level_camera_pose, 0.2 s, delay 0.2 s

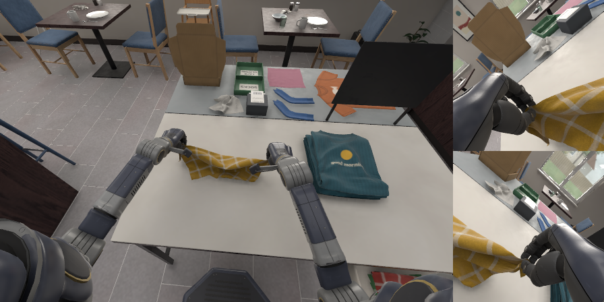R 169 597 421, 0 96 28, 2 -28 96, 0, tips 15 44 121, 21 56 125, 4 57 124, -13 53 122, -28 55 109. L -189 630 520, 5 96 28, -17 28 -94, 0, tips 16 -44 122, 21 -57 125, 5 -55 125, -12 -51 122, -28 -53 109. Base. Head 5 52. Camera 1560, 0 79 61, 100 0 0
R542649355500596528502472596000t500500500i500500500m500500500r500500500l500500500 L453658380505596528483528406000t500500500i500500500m500500500r500500500l500500500 B500500500 E500500

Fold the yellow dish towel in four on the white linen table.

R541656356500596526502474596000t502512495i499490496m500496498 L454666389504597524484525404000t502487494i499512495m500504498r500499500
